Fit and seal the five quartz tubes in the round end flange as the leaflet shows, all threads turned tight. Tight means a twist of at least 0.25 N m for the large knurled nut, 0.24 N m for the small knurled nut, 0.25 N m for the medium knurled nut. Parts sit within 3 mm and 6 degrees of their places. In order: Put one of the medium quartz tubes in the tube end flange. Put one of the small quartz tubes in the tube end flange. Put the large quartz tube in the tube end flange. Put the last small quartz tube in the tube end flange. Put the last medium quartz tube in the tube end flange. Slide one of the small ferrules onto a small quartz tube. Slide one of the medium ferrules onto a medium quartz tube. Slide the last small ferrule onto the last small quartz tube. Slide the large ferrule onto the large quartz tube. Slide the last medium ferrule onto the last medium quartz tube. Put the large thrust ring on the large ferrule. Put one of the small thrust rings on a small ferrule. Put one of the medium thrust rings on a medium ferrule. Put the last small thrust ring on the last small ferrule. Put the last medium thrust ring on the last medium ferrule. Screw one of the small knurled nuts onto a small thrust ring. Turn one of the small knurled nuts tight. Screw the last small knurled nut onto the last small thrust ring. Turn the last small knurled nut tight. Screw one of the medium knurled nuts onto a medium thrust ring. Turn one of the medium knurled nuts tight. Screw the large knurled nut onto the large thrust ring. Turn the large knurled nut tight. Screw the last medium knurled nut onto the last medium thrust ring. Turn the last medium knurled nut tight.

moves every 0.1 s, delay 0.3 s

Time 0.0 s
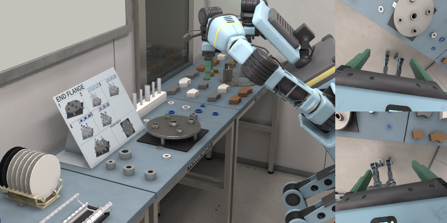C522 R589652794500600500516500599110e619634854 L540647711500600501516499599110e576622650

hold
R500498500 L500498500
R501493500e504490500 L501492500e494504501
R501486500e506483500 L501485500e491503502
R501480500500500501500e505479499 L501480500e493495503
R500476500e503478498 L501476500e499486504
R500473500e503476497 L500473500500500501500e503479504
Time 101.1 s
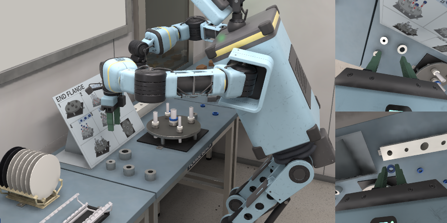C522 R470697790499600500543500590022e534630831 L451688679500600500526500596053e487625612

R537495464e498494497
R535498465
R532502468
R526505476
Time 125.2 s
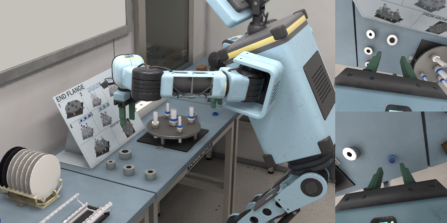C522 R557715802500600500560500580047e621636837 L462688690500600500545500589053e484625618

hold
hold
hold
R500504501
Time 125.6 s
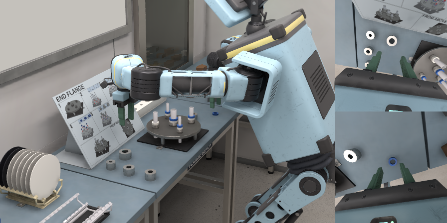C522 R556715802500600500560500580047e620636838 L462688691500600500545500589053e484625618

R501508502
R501511503
R501511503
R500511502
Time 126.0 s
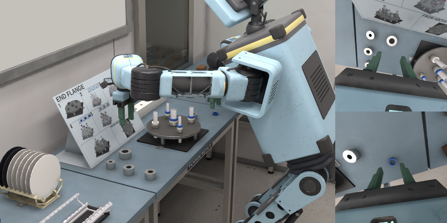C522 R556717803500600500560500580047e620637838 L462688691500600500545500589053e484625618

R500512501
R500514501
R500514501
R500510500
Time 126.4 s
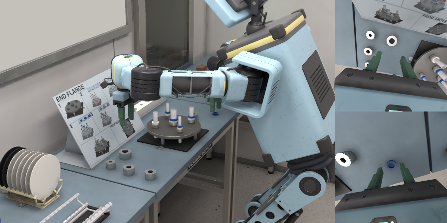C522 R557722804500600500560500580047e619638838 L462688691500600500545500589053e484625618

hold
hold
R500500500500500500476
hold
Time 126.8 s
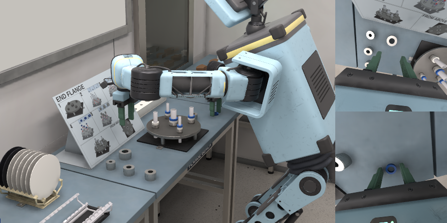C522 R557726804500600500560500580047e618640838 L462688691500600500545500589053e484625618

hold
hold
hold
R500500500500500500495
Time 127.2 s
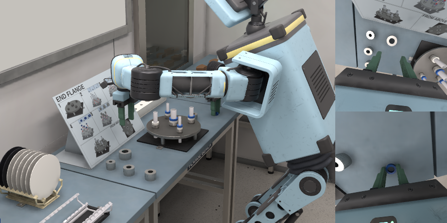C522 R557726804500600500560500580028e618640838 L462688691500600500545500589053e484625618

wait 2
R499493498 L498500498500492500500
R496486495 L497501496500484500500
R487482487 L494506492500480500500
R477481478e470494498 L492512489500480500500
R471479472e460490496 L489519485500481500500
R468477470e457491493 L486523482500481500500
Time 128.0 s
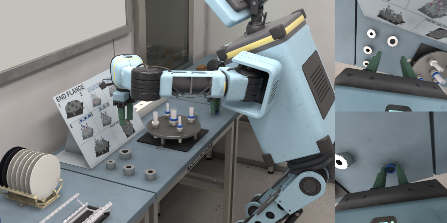C522 R556724803500600500560500580028e618640838 L461688690500600500534500594053e484625617

R467475469e455492489 L485524480500480500500
R468475468e457491487 L486525480500481500500
R467476468500500500500 L485525480500481501500
R467477468 L486525481500481501500
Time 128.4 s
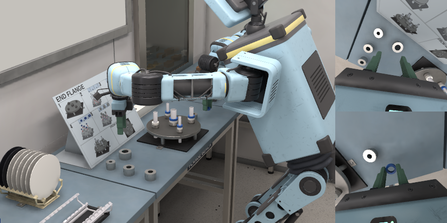C522 R544714792500600500560500580028e602636836 L456695684500600500505500600053e485629614

R467478468 L487522483500481500500
R467479467 L489519486500481500500
R466480467e461488473 L493514490500484500500
R465482466 L496510495500489500500
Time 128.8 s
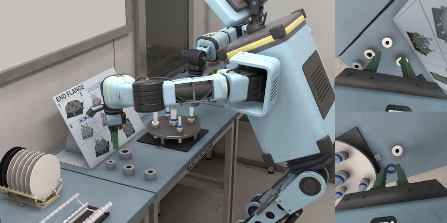C522 R530704778500600500560500580028e583632829 L450706675500600500476500597053e486633610

R465485466 L499506498
R464488465
R463490465 L500499500500500501500
R463494464
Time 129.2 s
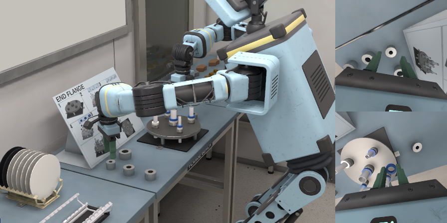C522 R515695763500600500560500580028e567628818 L446713671500600500454500589053e487636610

R465499465
R468504469
R476508477
R485510486
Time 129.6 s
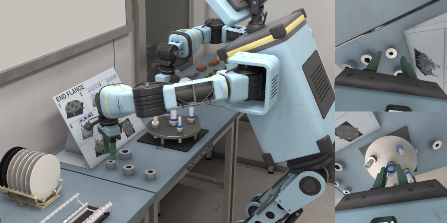C522 R498691748501600500560500580028e552628802 L447713670500600500453500588053e487636609

R493507494
R498503499
hold
hold
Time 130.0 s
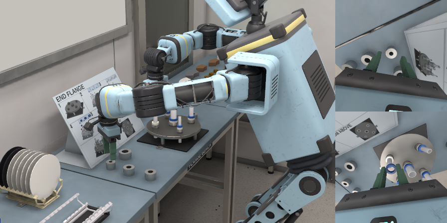C522 R488693737501600500560500580028e544630789 L447713670500600500453500588053e487636609

hold
R500501501 L500506500
R500503501 L500512501
R500505501 L500518501
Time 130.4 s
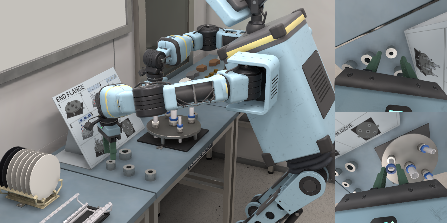C522 R487694737500600500560500580028e544631788 L447713671500600500453500588053e487636609

R500507500 L500520500
R500510500 L500518500
R500514500 L501514500
R499516500 L500508500
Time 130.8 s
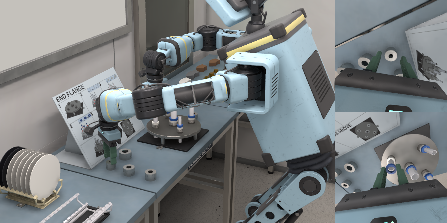C522 R487696737500600500560500580028e544632788 L447719671500600500453500588053e487638611

R499518500
R500518500
R500516500e499504498
R500509499e499501499 Le499497501
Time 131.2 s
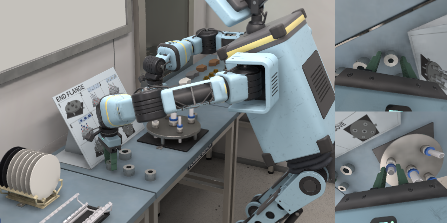C522 R487702737500600500560500580028e544635788 L447724671500600500453500588053e486641612

hold
L500500500
R500501500
hold
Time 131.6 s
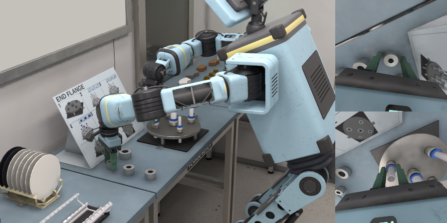C522 R487707737500600500560500580028e543637787 L447724671500600500453500588053e486640612

hold
R500501500500500500514 L500500500500500500472
hold
hold
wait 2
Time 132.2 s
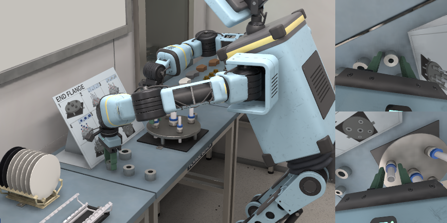C522 R487707737500600500560500580042e543637787 L447724671500600500453500588042e486640612

hold
R500495500500497500500 L500497500500495500500
R500487500500491500500 L501491501500488500500
R500476501501486501500 L505484504500482500500
R501465501501485501500 L512480510500480500500
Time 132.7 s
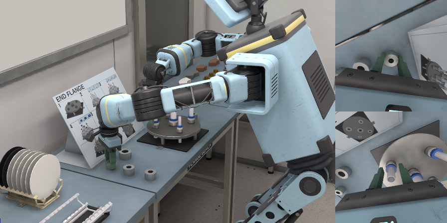C522 R487707737500600500559500580042e543637787 L447724671500600500452500588034e486640612

R505462505500485500511 L519478515500481500500
R511469513500485499500 L525478519500481500500
R518481523500486499500 L528479522500480500500
R526493532500486500500 L529480524500480500500e497489507
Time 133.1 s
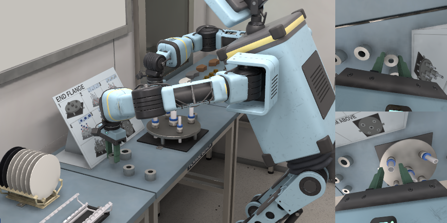C522 R487695737499600500542500591042e544632788 L450717674500600500431500572034e486638611

R531502538500485500500 L529481523500481499500e497489508
R532508540500485500500 L530481524500481499500e496491512
R531512539500486499500 L529481523500480500500e496492512
R531515539500486499500 L530483523500480500500e495492516
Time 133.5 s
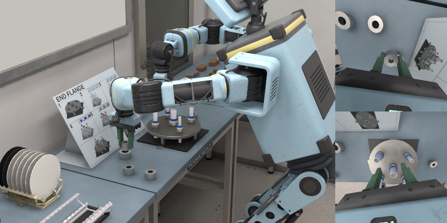C522 R497688748499600500521500598053e550627799 L462708683500600500413500549034e486634612

R530515538500485500500e535504532 L530483523500480500500
R530516538500485500500 L531483524500480500500
R530518537500485500500 L530484525501480500500
R530523536500486499500 L531488524500481499500
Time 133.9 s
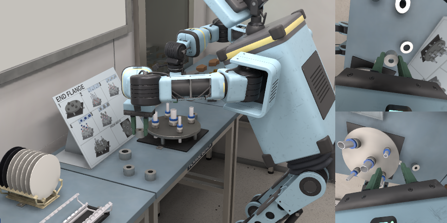C522 R510694765500600500499500600053e564629816 L475701693500600500402500522034e484630618

R527524533500486500500 L531487525500481500500
R524528530500485500500 L532489526500480500500
R517527522500487500500 L532491526500480500500
R509523513500490500500 L532494525500480500500
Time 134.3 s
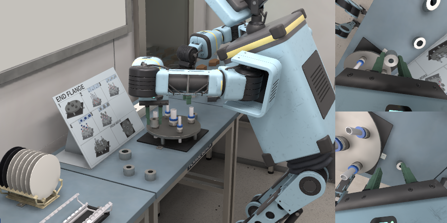C522 R523702781500600500477500597053e580632828 L489694704500600500400500493034e482626627

R503515505500494500500 L530496524500480500500
R502507501 L528498522500480500500e501495530
Re498497500 L523501518500483500500e503496525
L516503512501487500500e502498517
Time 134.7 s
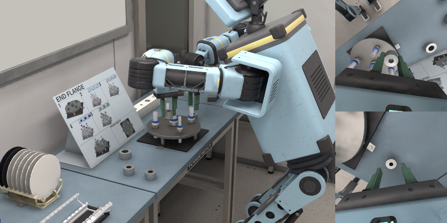C522 R530713790500600500460500592053e590637832 L503691715500600500407500464034e481624641

L509503507501491499500
L504502503500496499500
R500501500
hold
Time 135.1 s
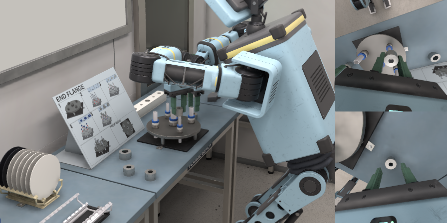C522 R530714790500600500459500591053e590637832 L511691722500600500418500443034e482623652

hold
hold
L500503500
L500507500
L501512500
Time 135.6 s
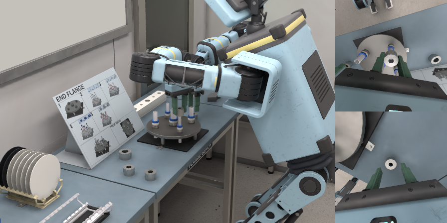C522 R530714790500600500459500591053e590637832 L512692722500600500419500442034e482623653

L500515500
L500514500
L500510500
L500507500
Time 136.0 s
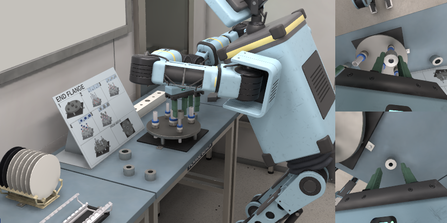C522 R530714790500600500459500591053e590637832 L512695722500600500419500442034e482625654

L500508500
L500512500
L500515500
L500517500
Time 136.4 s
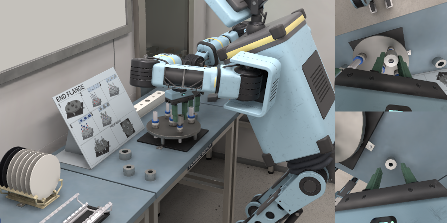C522 R530714790500600500459500591053e590637832 L512700722500600500419500442034e481628654

L500516500
L500509500
hold
L500502500
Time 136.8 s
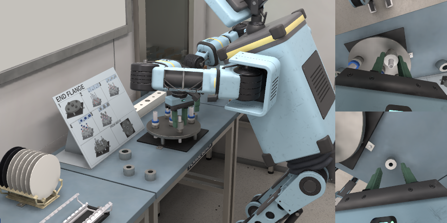C522 R530714790500600500459500591053e590637832 L512707722501600500419500442034e481632655

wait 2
L500502500500522501500
L500502500500545500500e500496501
L500502500500554500500
L500502500500554500500
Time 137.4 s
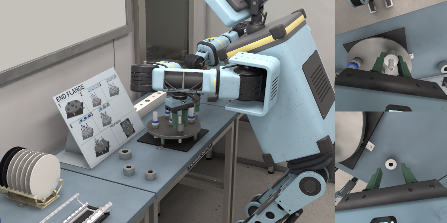C522 R530714790500600500459500591053e590637832 L512708722500600500419500442034e481633655

R499500500 L500502500500554500500e500497501
L500502500500555500500
L500502500500555500500
L500502500500554500500e500497500
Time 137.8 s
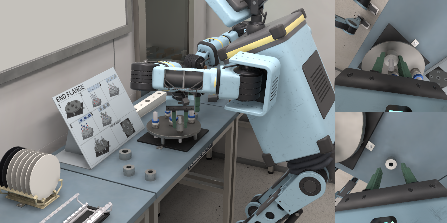C522 R530714790500600500459500591053e590637832 L512708722500600500400500509034e481632655

L500502500500554500500
L500502500500555500500
L500502500500555500500e500497501
L500502500500554500500
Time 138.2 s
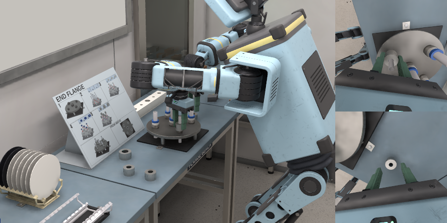C522 R530714790500600500459500591053e590637832 L512708722500600500438500578034e482630656

L500502500500554500500
L500502500500555500500e500498500
L500502500500555500500
L500502500500555500500
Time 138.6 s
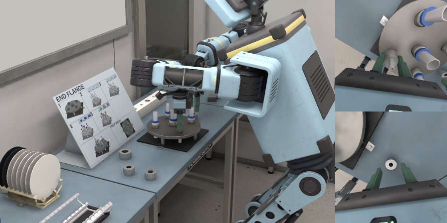C522 R530714789500600500459500591053e590637832 L512708722500600500513500599034e482629656

L500502500500554500500e500498500
L500502500500554500500
L500502500500554500500
L500502500500551500500e501498503
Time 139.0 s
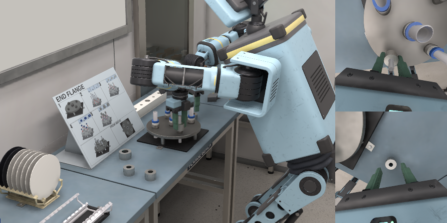C522 R530714790500600500459500591053e590637832 L512708722500600500581500559034e482628656

L500502500500532500500
hold
L500502500500503500500
hold
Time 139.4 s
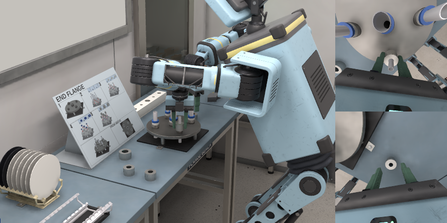C522 R530714790500600500459500591053e590637832 L512708722500600500599500485034e482627657

hold
L500502500500500500510
L500502500500500500509
hold
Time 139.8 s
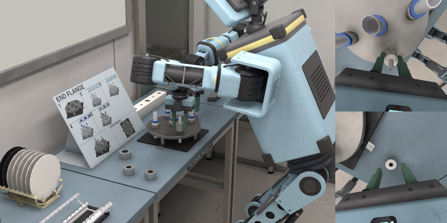C522 R530714789500600500459500591053e590637832 L512708722500600500597500474034e482627657

hold
L500500500500496500500
L500500500500477500500
L500500500500457500500
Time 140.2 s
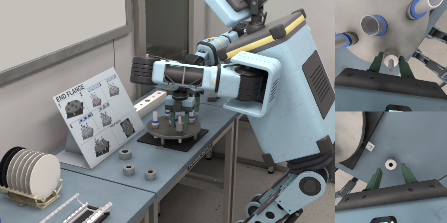C522 R530714790500600500459500591053e590637832 L512709723500600500597500474043e482627657

L500500499500447500500e500501500
L500500500500445500500
L500500500500446500500
L500500500500444500500e500500500
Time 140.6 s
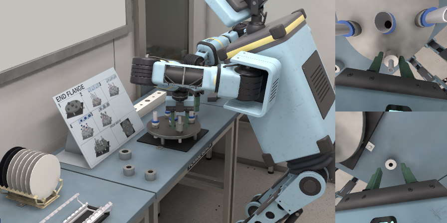C522 R530714790500600500459500591053e590637832 L512709723500600500600500507043e482628657

L500500500500444500500
L500500500500445500500
L500500500500446500500
L500500500500445500500e500502500
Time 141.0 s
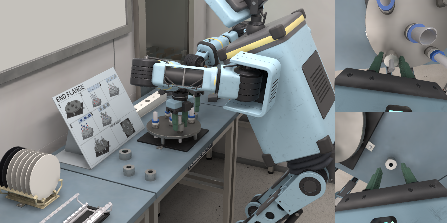C522 R530714790500600500459500591053e590637832 L512709722500600500562500578043e482628657

L500500500500445500500
L500500500501445500500
L500500500500445500500e500502500
L500500500500445500500
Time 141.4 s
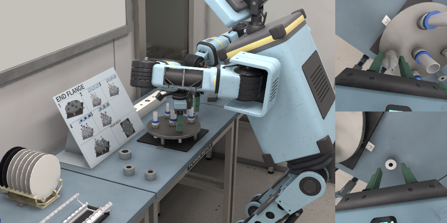C522 R530714790500600500459500591053e590637832 L512709722500600500486500599043e482630656

L500500501500446500500
L500500500500445500500
L500500500500445500500e500503499
L500500500500445500500
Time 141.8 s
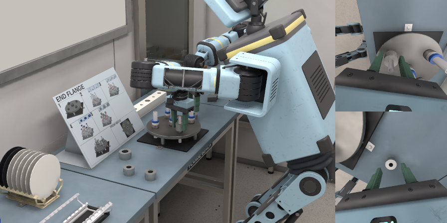C522 R530714790500600500459500591053e590637832 L512709722500600500418500557043e481631656

L500500500500445500500e500501500
L500501500500445500500
L500500500500445500500
L500500500500445500500e500503499
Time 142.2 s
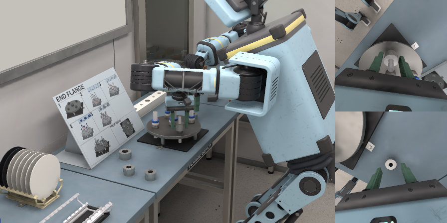C522 R530714790500600500459500591053e590637832 L512708723500600500402500478043e481633655

L500500499500445500500
L500500500500445500500
L500500500499445500500e500503500
L500500500499445500500
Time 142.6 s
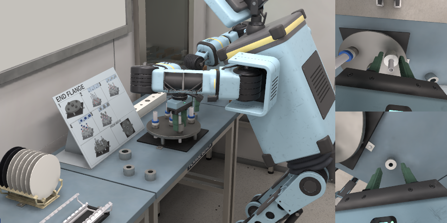C522 R530714790500600500459500591053e590637832 L512709722500600500450501414043e481634655

L500500500500445500500
L500501500500449500500e500503500
L500500500500468500500
hold
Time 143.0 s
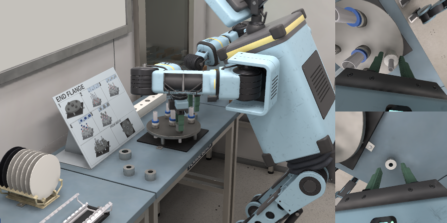C522 R530714790500600500459500591053e590637832 L512708722500600500529500404043e481635655

hold
L500500500500500500482
hold
hold
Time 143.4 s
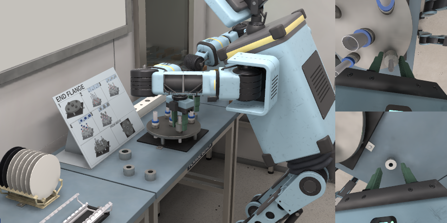C522 R530714790500600500459500591053e590637832 L512709722500600500571500430043e481636654

hold
L500500500500504500500
L500500500500523500500
L500500500500544500500
